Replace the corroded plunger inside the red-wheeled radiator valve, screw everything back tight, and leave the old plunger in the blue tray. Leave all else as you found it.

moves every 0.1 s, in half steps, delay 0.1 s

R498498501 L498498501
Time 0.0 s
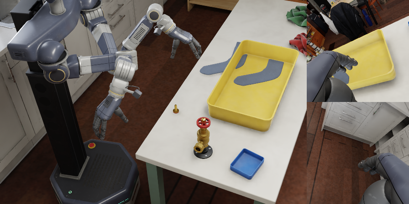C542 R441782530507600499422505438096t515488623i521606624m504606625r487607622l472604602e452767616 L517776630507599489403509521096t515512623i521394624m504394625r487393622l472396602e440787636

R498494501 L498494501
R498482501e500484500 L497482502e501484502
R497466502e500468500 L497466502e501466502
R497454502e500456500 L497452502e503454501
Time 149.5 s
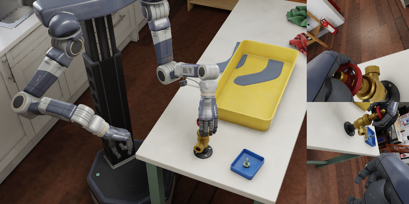C542 R449805518512594468594500535015t515526624i515568626m507543574r490540566l479539560e353771558 L529813553500600501501499600050t515485624i520417625m504422625r487421622l472419609e496800634

L497498499500388500500i501502500
L499500498499388498500
L498500497500386500500
L498500497500386500500
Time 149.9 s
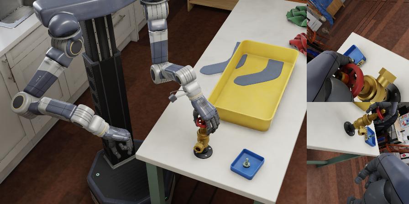C542 R449805518512594468594500535015t515526624i515568626m507543574r490540566l479539560e353771558 L529813553500600500426500568048t515485624i521422626m504422625r487421622l472419609e488801635

L499500498502386499500t500497501i500504500m500503500r500504500l500503500
L502500499503386501500t501490499i500506499m500503499
L502498499501392502500t500496500i500505500m500504500r500504500l500504500
L500498500500410500500t500491500i500506500m500510500r500506500l500511500
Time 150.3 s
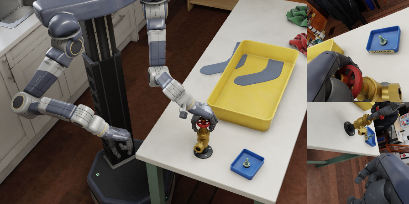C542 R449805518512594468594500535015t515526624i515568626m507543574r490540566l479539560e353771558 L529813552500600500401500489042t515482624i521425626m504424625r487424622l472421609e485794619

L499498503500434500500t499498500r500506500l500506500
L501498504500466500500t500497500i500506500m500505500r500506500l500505500
Lt500494499i499505499m500501499r500507500l500504500
Lt502477493i499512497m500504498
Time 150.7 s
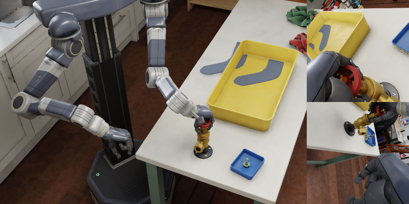C542 R449805518512594468594500535015t515526624i515568626m507543574r490540566l479539560e353771558 L529813551500600500418500442030t515476624i521430626m504433625r487430622l472429609e484785608

Lt504462485i499518494m500509497
L499498503500506500500t504463483i499519493m500509496
L501498504500528500500i499520493m500511496r500502500l501502500
L500498507500556500500t503468486
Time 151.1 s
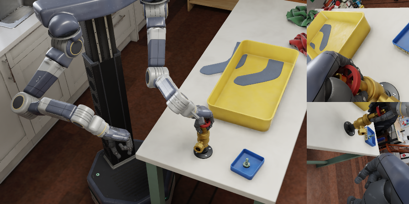C542 R449806518512594468594500535015t515526624i515568626m507543574r490540566l479539560e353771558 L529813551500600500418500443019t516469622i521434624m504434624r487435622l472433609e484785608

L500498507498584501500t501470487i499519494
L500498507498604501500t499473489i500516495m501508497l500501500
L501498509500614500500t498477492i500514497m501507498
L501498509500616500500t497481493i500512497m501506498
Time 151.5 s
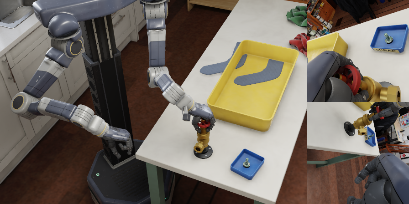C542 R449805518512594468594500535015t515526624i515568626m507543574r490540566l479539560e353771558 L529813551499600500400499497019t518469622i521434624m503435624r487437622l473435609e485795621

L503498508498616501500t496483495i499510498m501505498
L504498509498614501500t496486496i499509498
L504498509497614499500t496487496i499508498
L506498508498614501500t497486496i499509498
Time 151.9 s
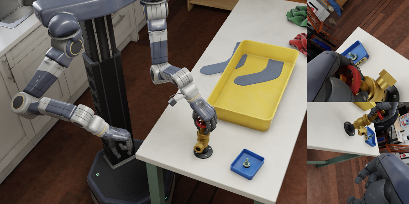C542 R449805518512594468594500535015t515526624i515568626m507543574r490540566l479539560e353771558 L528813552499600501432499573020t517470623i522434625m504434624r487437622l473435609e489801635

L506498508498614501500t497482494i499512497m501506498
L507498507498614501500t498477492i499514496m501508497
L509498506498616501500t498475491i499515496m501509497
L508498504498616501500e560460439
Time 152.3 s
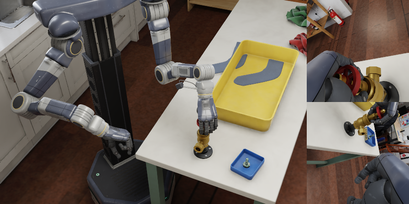C542 R449805518512594468594500535015t515526624i515568626m507543574r490540566l479539560e353771558 L529813553500600501510499599020t516469622i522434624m504434624r487437622l473435609e497800632

L509498503498614501500
L508498502498610501500t498477492
L508498502498596501500t498478492i498513496
L508496502499578503500t499485496i498509498m500506498
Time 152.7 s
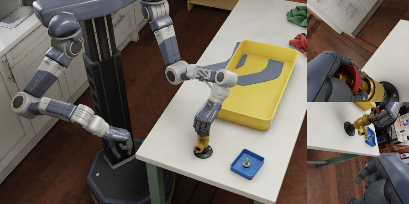C542 R449805518512594468594500535015t515526624i515568626m507543574r490540566l479539560e353771558 L529813553501600500581499559020t516469622i522434624m504434625r487437622l473435609e510790620

L506496501500558500500t500496499i500503500m500502500
L506496501500536500500t500501500i501499500m500499500r500499500l500499500
L506498501500504500500t500502500i501498500m500498500r500497500l500497500
L504498502498474501500t500503500i500498500m500497500r500496500l500496500
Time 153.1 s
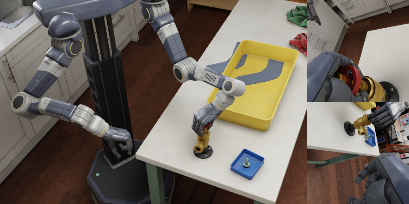C542 R449805518512594468594500535015t515526624i515568626m507543574r490540566l479539560e353771558 L530813553500600501598500518023t517470623i523432625m504433625r487437622l473435609e517782614

L502498503498450501500t500505500i500497500m500496500r500494500l500494500
L502498503500430500500t499512501i499491500m500490500r500486500l500487500
L499498503500408500500t499511501i498489500m500492500r500489500
L498500504500394500500t499508501i498490500r500492500l500492500
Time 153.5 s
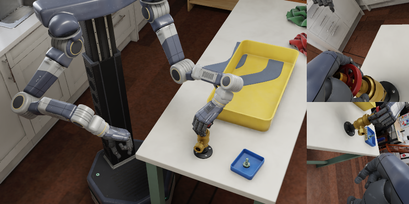C542 R449805518512594468594500535015t515526624i515568626m507543574r490540566l479539560e353771558 L530813553500600501587499550034t516476623i523426625m504427625r487429622l472428609e512788618

L496500505500388500500i498495500l500497500
L495498503498388501500i499502500
L496498501498388501500i500504500
L497500499500388500500
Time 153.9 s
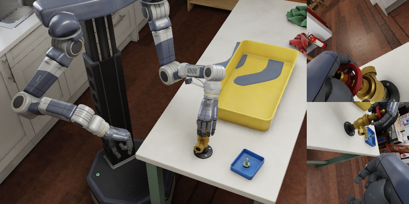C542 R449805518512594468594500535015t515526624i515568626m507543574r490540566l479539560e353771558 L529813553500600501523500597049t515484624i521418625m504422625r487421622l472419609e499799631

L497500499500388500500
L497498499500388500500
L497498499500388500500e471494474
L498500497500386500500
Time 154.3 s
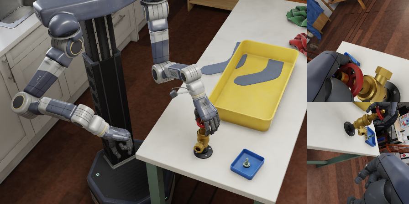C542 R449805518512594468594500535015t515526624i515568626m507543574r490540566l479539560e353771558 L529813553499600500442499582048t515484624i521421625m504422625r487421622l472419609e490802636

L498500497502386499500
L499500498502386499500t500497500i500504500m500503500r500503500l500503500
L500500500501386502500t500494500i500503500m500501500
L501498502501392502500t501483497i500508499m500504499r500505499l500505500
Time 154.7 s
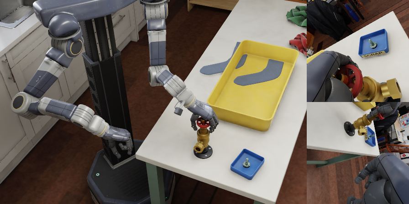C542 R449805518512594468594500535015t515526624i515568626m507543574r490540566l479539560e353771558 L529813552500600499401500510047t515484624i521422625m504422625r487422622l472420609e485797624

L501498502503410501500t500494500i500506500m500507500r500506499l500506500
L501498502502436499500t500499500i500503500m500503500r500505500
L502498503500466500500t501489498i500506500m500503500
Lt503472490i499513497m500505498
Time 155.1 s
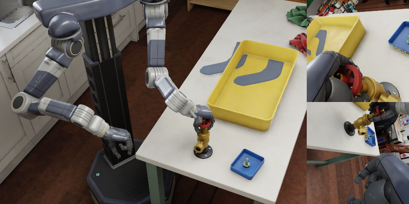C542 R449805518512594468594500535015t515526624i515568626m507543574r490540566l479539560e353771558 L529813551501600500416501446031t515475624i521429625m504429625r487428621l472426609e484786608

Lt503467487i499517495m500509497r500503500l500503500
L502498503500500500500t503470487i499516495
L503498505t504468486i500518495m501506499
L503498505500506500500t504469486
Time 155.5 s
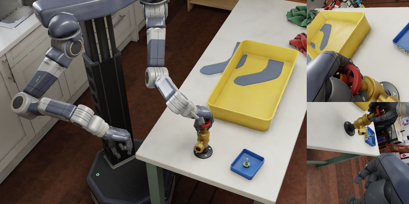C542 R448805518512594468594500535015t515526624i515568626m507543574r490540566l479539560e353771558 L529813551500600500419500442020t515468622i521433624m504433623r487431622l472429609e484785607

L502498506500528500500
L503498505498556501500i499517495m500505498
L503498505498586501500t503471487i498516495
L503500508500606500500t503473489i498514496
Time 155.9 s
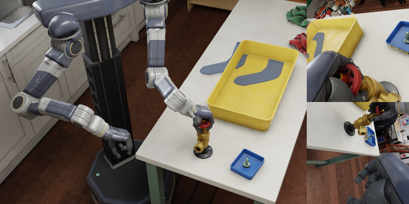C542 R448805518512594468594500535015t515526624i515568626m507543574r490540566l479539560e353771558 L529813551500600500408500460020t516468622i522433624m504433624r487432622l472430609e484789612

L503500508500614500500t502475490m500504499
L503498508500616500500t502476490i500514496m500503499
L504498507497616499500
L504500507497614499500t501476491i500513496
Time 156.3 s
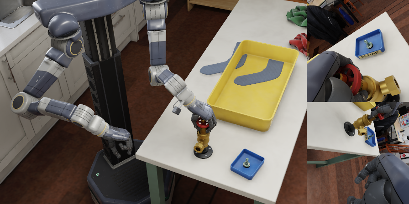C542 R449805518512594468594500535015t515526624i515568626m507543574r490540566l479539560e353771558 L528813552499600501408499539020t517468622i521433624m504434623r487432622l472430609e487799629

L504498507498614501500
L506498506500616500500t500475490i499514496
L506498506497616499500
L505498504497616499500i499516496m501505499
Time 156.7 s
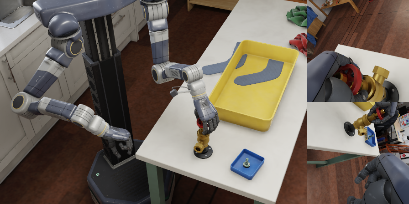C542 R449805518512594468594500535015t515526624i515568626m507543574r490540566l479539560e353771558 L529814553499600502468498595020t517467622i522432624m504433623r487432622l472430609e492802635

L507498503498616501500t500475489m501505498
L507498503498616501500
L506498501498614501500
L506498501498610501500
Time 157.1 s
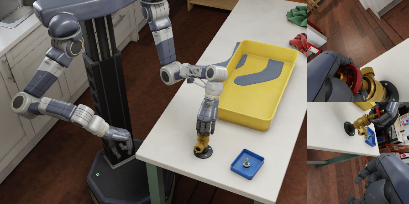C542 R449805518512594468594500535015t515526624i515568626m507543574r490540566l479539560e353771558 L529814553500600501551499586019t517467622i522432624m504433623r487432622l472430609e503796626

L504498502498598501500
L504498502498580501500t500482493i499512497m500504499
L504498502498558501500t500495499i500503500m500501500
L502498503498536501500t500501500i500499500m500499500r500499500l500499500
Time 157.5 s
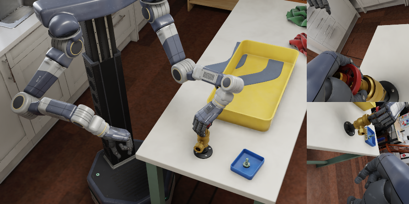C542 R449805518512594468594500535015t515526624i515568626m507543574r490540566l479539560e353771558 L530814553501600501595499532020t516467622i522432624m504433623r487432622l472430609e515785616

L502498503498504501500t500502500i500498500m500498500r500497500l500497500
L502498503498476501500t500503500i500497500m500497500r500496500l500496500e484512506
L501498504498450501500t500505500i500496500m500496500r500494500l500494500
L498500504500430500500t500514502i499491501m500491501r500491500l500491500
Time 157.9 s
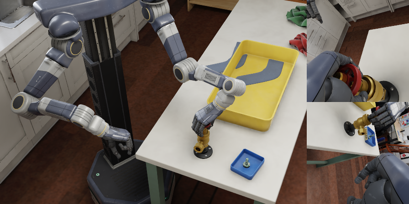C542 R449805518512594468594500535015t515526624i515568626m507543574r490540566l479539560e353771558 L530813553500600500596500526025t516470622i522429624m504430624r487430622l472427609e516784615

L498500504500410500500t499512502i499489501m500493501r500493500l500493500
L498500504500396500500t499509502i498490501
L497498502500388500500i499496500
L497498502500388500500t500502500i500502500
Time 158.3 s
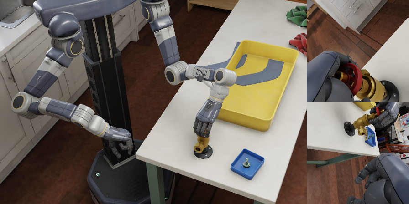C542 R449805518512594468594500535015t515526624i515568626m507543574r490540566l479539560e353771558 L530814553500600501561499579048t516483624i521417625m504423625r487421622l472419609e505794624

L497498502498388501500t500501500i500504500m500499501
L496500501498388501500i500505500
L496500501500388500500
L496500498500388500500
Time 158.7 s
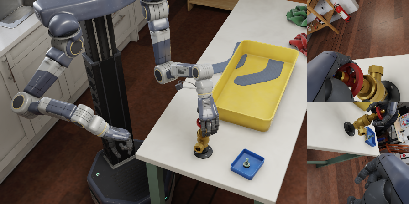C542 R449805518512594468594500535015t515526624i515568626m507543574r490540566l479539560e353771558 L529814553499600500481500598049t515484624i521420625m504421625r487421622l472419609e493801635

L498500497500386500500
L499498498500386500500
L499498498502388499500
L499500498503388501500t500497500i500504500m500504500r500504500l501504500
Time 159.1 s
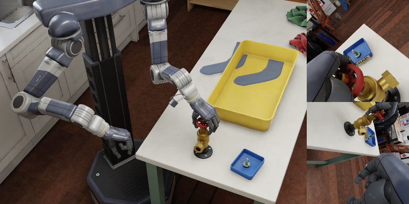C542 R449805518512594468594500535015t515526624i515568626m507543574r490540566l479539560e353771558 L529813552499600499414500550048t515485624i521422625m504421626r487421622l472419609e488801632

L499500498503386501500t500489498i500505499m500503499
L500498500502390499500t500496500i500504500m500504500r500504500l500503500
L501498502500410500500t500491500i500510500m500511500r500506500l500509500
L501498502500434500500t500495500i500504500m500503500l500506500
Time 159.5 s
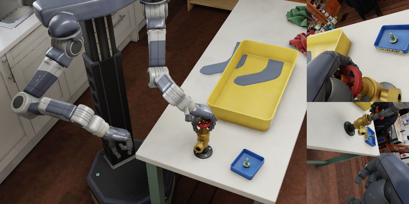C542 R449805518512594468594500535015t515526624i515568626m507543574r490540566l479539560e353771558 L529813552500600500405500469037t515478624i521426625m504425625r487425622l473423609e485791615

L502498503500466500500t502477494i500512497m500506498r500506500l500506500
L501498504500490500500t504465486i500517495m501507497r500504500
Lt504465484i499519494m501509497l500502500
Lt503466485i499520494m500509498r500503500l500503500
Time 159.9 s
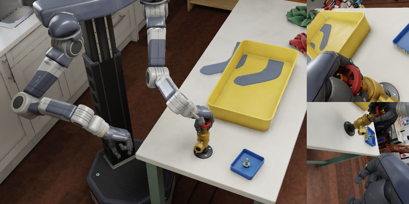C542 R449805518512594468594500535015t515526624i515568626m507543574r490540566l479539560e353771558 L529814551501600500419500442021t516469623i521434624m504433624r487431622l472430610e484785608

L503498505500506500500m500509497r500503500l500503500
L502498506500528500500
L502498506498556501500t503469486i499517495
L502498506499586503500t502473489i499515496m501506498
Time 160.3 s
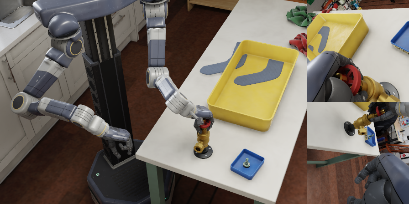C542 R449805518512594468594500535015t515526624i515568626m507543574r490540566l479539560e353771558 L529814551501600500414501449019t516468623i521434624m504434624r487435622l472433610e484787609

L502498506500606500500t502476490i499513496
L503498508500614500500t501478492i499512497m501505498
L503498508500616500500t501479493i499511498
L503498508500616500500t500480493i499512497m500504499
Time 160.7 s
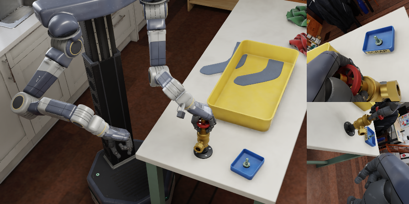C542 R448805518512594468594500535015t515526624i515568626m507543574r490540566l479539560e353771558 L528814552499600500402499518020t517469623i521434624m504434624r487435622l472433610e486798625

L503498508498616501500
L503498508498616501500t499481494
L506498508497614499500t500479492i499514496m501505498e521500503
L507498507498614501500t500477492m501506498
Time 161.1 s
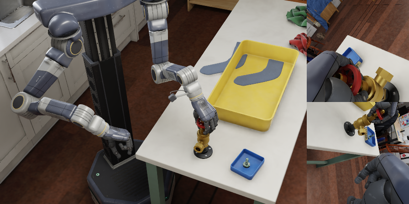C542 R449805518512594468594500535015t515526624i515568626m507543574r490540566l479539560e353771558 L528814552500600501449499586020t517469622i521433624m504434624r487435622l472433610e491802636

L506498506498616501500
L506498506498616501500t500475491i499516496
L508498504498616501500t500475490m500507497
L507498503498616501500
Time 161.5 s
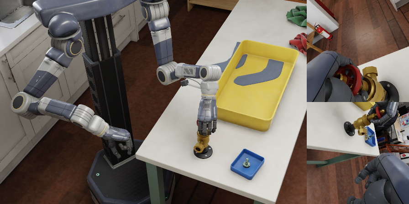C542 R449805518512594468594500535015t515526624i515568626m507543574r490540566l479539560e353771558 L529814553500600501531499595020t517468622i521433624m504434624r487435622l472433610e499798629

L507498503498610501500t500476491i500514496
L507498503498596501500i500515496
L507498503498578501500t500483494i500511497m501505498
L506498501498558501500t500495499i499503500m500502500
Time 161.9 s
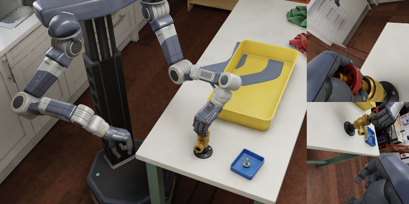C542 R449805518512594468594500535015t515526624i515568626m507543574r490540566l479539560e353771558 L530814553500600501589499545020t516468622i522433624m504434624r487435622l472433610e513788618

L504496502498538501500t500501500i499499500m500499500r500499500l500499500
L504498502498508501500t500502500i499498500m500498500r500497500l500497500
L502498503500482500500t500503500i499497500m500497500r500496500l500496500
L502498503499458498500t500505500i500497500m500496500r500494500l500494500
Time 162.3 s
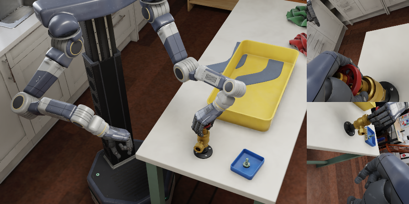C542 R449805518512594468594500535015t515526624i515568626m507543574r490540566l479539560e353771558 L530814553500600501598500519024t516470623i521430624m504432624r487434622l472432610e517783614

L501498504497438499500t499518501i500486500m500486500r500484500l500484500
L499498503498416501500t499522501i500479500m500483500r500485500l500481499e448548537
L498500504500398500500t499517501i500479500m500486501r500486500
L496500505500392500500i500493501r500492500
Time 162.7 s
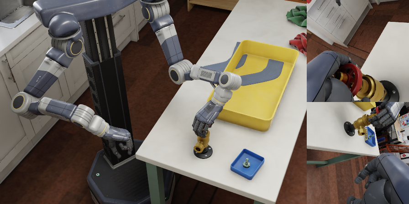C542 R449805518512594468594500535015t515526624i515568626m507543574r490540566l479539560e353771558 L530814553500600500580500560052t516485624i521417625m504419624r487420622l472416610e510791620

L495498503498392501500i500503501
L497498502498390501500i500507500
L497500499500390500500i500504500
L497500499500392500500
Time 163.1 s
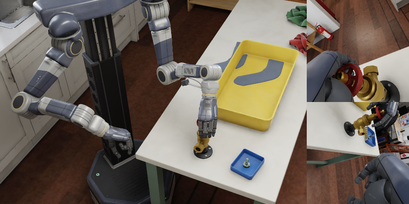C542 R449805518512594468594500535015t515526624i515568626m507543574r490540566l479539560e353771558 L529814553500600500510500600067t515493624i521411626m503413625r487412622l472410609e496800632

L497498499498392501500
L497498499494392506500
L498500501489390512500
L499500503478390514500
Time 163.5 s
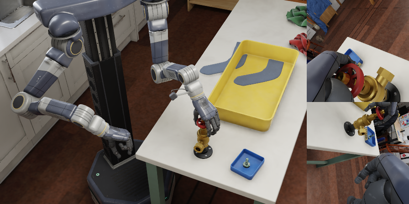C542 R449805518512594468594500535015t515526624i515568626m507543574r490540566l479539560e353771558 L529813553498600498434500575066t515494624i521413626m503413625r487412622l472410609e489802637

L501502504470390513500
L499508506464392507500
L498512504462392501500
L498518504464390493500
